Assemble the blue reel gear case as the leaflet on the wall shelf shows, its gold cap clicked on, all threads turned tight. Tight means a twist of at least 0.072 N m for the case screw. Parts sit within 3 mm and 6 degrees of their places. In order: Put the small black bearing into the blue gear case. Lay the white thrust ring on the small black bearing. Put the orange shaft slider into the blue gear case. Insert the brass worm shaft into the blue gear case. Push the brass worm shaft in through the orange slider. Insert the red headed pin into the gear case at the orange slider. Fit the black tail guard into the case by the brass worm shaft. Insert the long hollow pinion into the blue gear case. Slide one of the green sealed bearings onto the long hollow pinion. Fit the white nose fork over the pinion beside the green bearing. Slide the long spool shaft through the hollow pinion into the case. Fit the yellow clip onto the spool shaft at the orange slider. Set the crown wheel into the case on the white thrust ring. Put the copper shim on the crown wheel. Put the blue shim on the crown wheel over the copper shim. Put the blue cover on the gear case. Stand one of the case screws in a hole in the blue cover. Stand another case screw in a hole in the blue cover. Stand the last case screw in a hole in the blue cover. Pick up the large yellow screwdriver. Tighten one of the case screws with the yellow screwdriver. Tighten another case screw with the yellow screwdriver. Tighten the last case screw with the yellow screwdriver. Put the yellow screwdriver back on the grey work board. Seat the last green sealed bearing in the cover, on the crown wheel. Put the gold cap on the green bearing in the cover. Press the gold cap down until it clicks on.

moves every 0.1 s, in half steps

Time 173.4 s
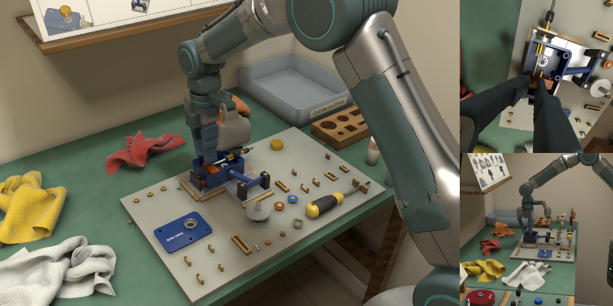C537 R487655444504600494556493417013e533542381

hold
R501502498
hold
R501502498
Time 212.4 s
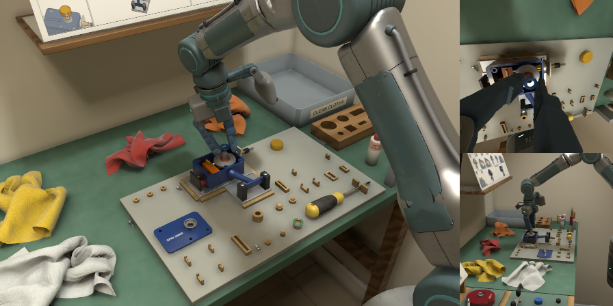C537 R499650449522597505594477524022e534539379

R500502498502500502500
R501506496
R501508496
R501508496
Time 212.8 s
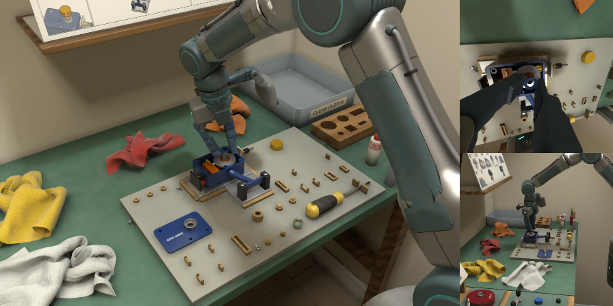C537 R499651449521598505595478524022e534539379

R500504498
R500500498
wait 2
R500500498
hold
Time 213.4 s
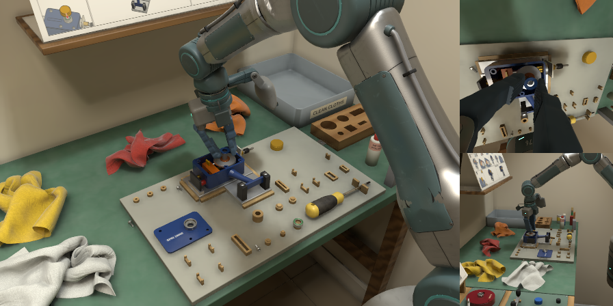C537 R499652449521598505595478524022e534540380

R500502498
hold
R502502498
hold
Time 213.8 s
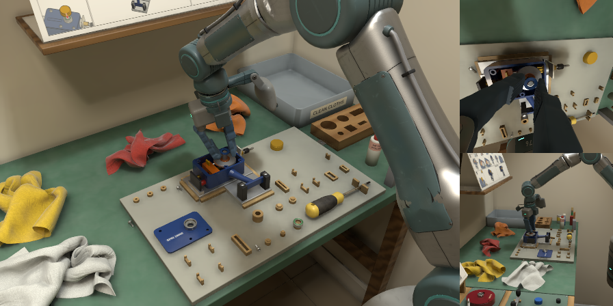C537 R499653449521598505595478524022e534540380

R500502498
hold
R500502498
hold
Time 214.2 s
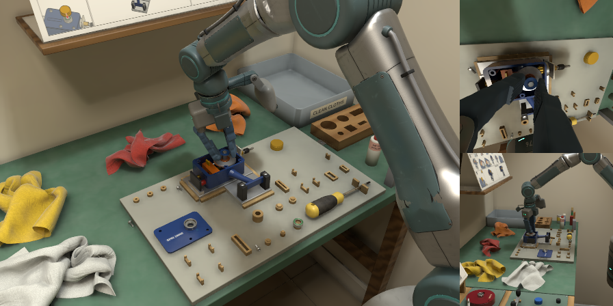C537 R499654449521598505595478524022e533540380

R502502498
R500502498
hold
R500500498
